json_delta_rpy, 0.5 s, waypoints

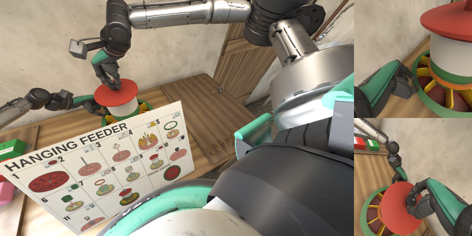R 511 -36 241, 1 1 -100, 86 51 1, 27, tips 14 25 124, 24 67 126, 6 68 125, -10 41 57, -22 41 53. L 586 60 59, -27 -32 -91, -78 62 2, 5, tips 15 -33 124, 15 -62 125, 6 -44 75, -10 -40 66, -21 -39 60. Base. Head -31 50. Camera 88 -41 518, 50 -33 -80, -52 -85 3

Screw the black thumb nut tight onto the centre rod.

{"right": {"position": {"x": 2.5, "y": -1.5, "z": -0.4}, "rotation": {"roll": 0.0, "pitch": 0.1, "yaw": -57.3}, "grip": 0.13, "thumb": {"thumb_x": 3.0, "thumb_y": 21.2, "thumb_z": -5.9}, "index": {"index_x": -1.8, "index_y": -11.7, "index_z": -3.1}, "middle": {"middle_x": -0.3, "middle_y": -8.9, "middle_z": -3.3}, "ring": {"ring_x": -0.6, "ring_y": 1.6, "ring_z": -1.7}, "little": {"little_x": 0.0, "little_y": 0.9, "little_z": -1.8}}, "left": {"position": {"x": 0.5, "y": 0.4, "z": 0.1}, "rotation": {"roll": 0.1, "pitch": 0.0, "yaw": -0.6}, "grip": 0.06, "thumb": {"thumb_x": -0.2, "thumb_y": 0.4, "thumb_z": 1.0}, "index": {"index_x": -0.6, "index_y": -0.9, "index_z": 0.3}, "middle": {"middle_x": -0.4, "middle_y": 0.2, "middle_z": 0.2}, "ring": {"ring_x": -0.1, "ring_y": -0.4, "ring_z": -0.3}, "little": {"little_x": 0.2, "little_y": 0.0, "little_z": 0.1}}, "base": {"forward": 0.1, "left": 0.1, "turn_left": 0.0}}
